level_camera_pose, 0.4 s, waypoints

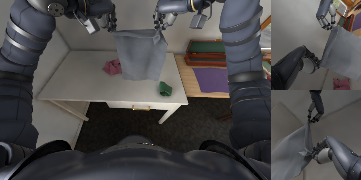R 101 176 435, -8 86 50, -88 -30 38, 0, tips 15 37 124, 23 52 126, 4 52 127, -12 47 121, -27 49 109. L -99 175 432, 5 85 53, -66 43 -61, 1, tips 16 -37 125, 21 -53 126, 4 -53 126, -12 -47 121, -28 -49 109. Base. Head 0 57. Camera 1437, 0 84 55, 100 0 0
R525544359492586550412470538000t500500500i500500500m500500500r500500500l500500500 L475544358505585553434543439001t500500500i500500500m500500500r500500500l500500500 B500500500 E500500

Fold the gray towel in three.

R525544359493586550412470538000t502517494i498488495m501493496l499500500 L475544358505585553434543439000t501481493i499513495m500506497l500499500 B499500498
